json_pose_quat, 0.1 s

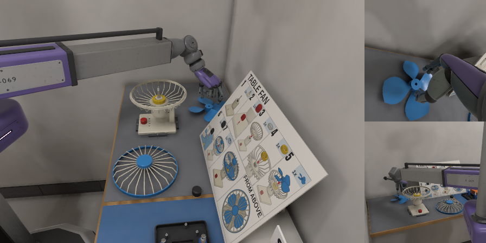R 607 633 67, -1 0 -100, 97 -26 0, 59, tips 15 11 122, 24 85 123, 7 85 123, -8 31 78, -18 33 70. Camera 718 -220 596, -21 77 -61, 96 27 1
{"arm": {"position": [0.607, 0.633, 0.067], "rotation": [0.001, -0.793, -0.610, 0.002], "gripper": 0.059, "thumb": [0.015, 0.011, 0.122], "index": [0.024, 0.085, 0.123], "middle": [0.007, 0.085, 0.123], "ring": [-0.008, 0.031, 0.078], "little": [-0.018, 0.033, 0.070]}}

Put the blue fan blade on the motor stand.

{"arm": {"rotation": [0.002, -0.793, -0.610, 0.002], "middle": [0.007, 0.084, 0.123], "ring": [-0.008, 0.031, 0.077], "little": [-0.018, 0.033, 0.071]}}
